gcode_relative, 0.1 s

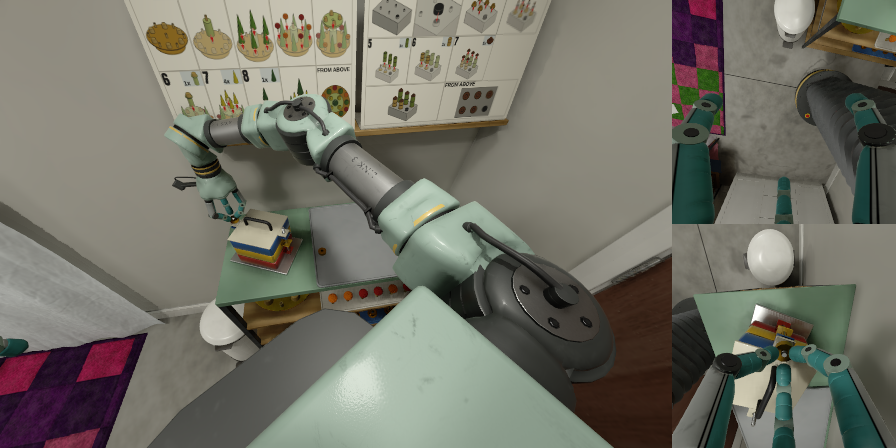R 639 -102 163, 1 -1 -100, 45 -89 2, 14, tips 0 -15 146, 13 8 147, -13 7 147. L 369 289 336, 0 0 -100, 19 -98 0, 142, tips 0 82 147, 71 -41 147, -71 -41 147. Base. Head -39 48. Camera 88 -48 634, 52 -42 -74, -63 -78 0

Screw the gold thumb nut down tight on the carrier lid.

T1 G91 G1 X-0.2 Y0.4 Z-5.3 A0.0 B0.0 C0.0 S14.3
